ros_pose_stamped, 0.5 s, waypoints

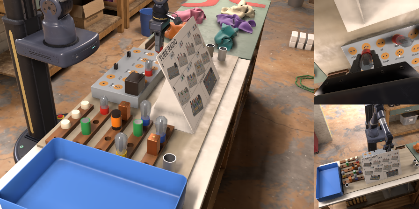R 523 92 142, 0 0 -100, 11 -99 0, 31. Base. Camera 1097 -1101 750, -36 74 -57, 89 46 4
pose: {position: {x: 0.5233, y: 0.0924, z: 0.1424}, orientation: {x: -0.999, y: -0.054, z: 0.000, w: 0.001}}
gripper: {position: 0.0306}
base: {forward: 0.0000, left: 0.0000, turn_left: 0.000}

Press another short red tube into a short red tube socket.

pose: {position: {x: 0.5230, y: 0.0932, z: 0.1039}, orientation: {x: -0.999, y: -0.054, z: -0.001, w: 0.006}}
gripper: {position: 0.0003}
